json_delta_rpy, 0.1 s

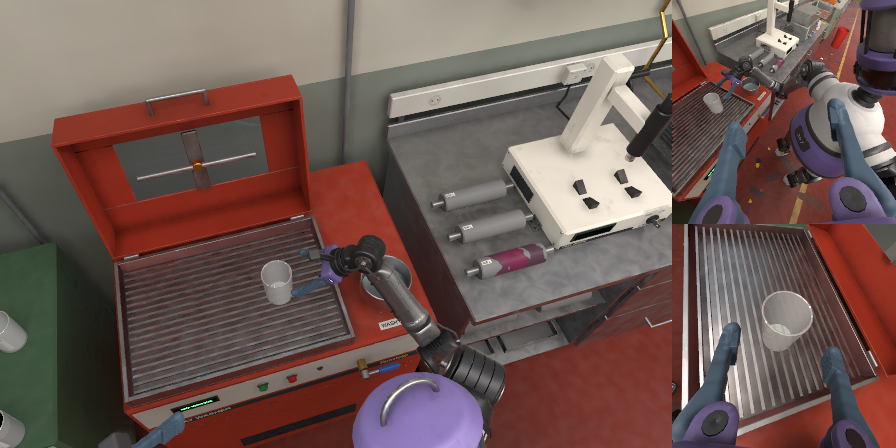R 498 -402 165, 72 26 -64, 34 -94 0, 100. L 356 78 592, -37 -80 -47, -90 18 40, 100. Camera 144 120 1314, 25 -50 -83, -88 -47 2

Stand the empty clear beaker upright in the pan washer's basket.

{"right": {"position": {"x": -12.0, "y": -4.2, "z": 17.7}}}
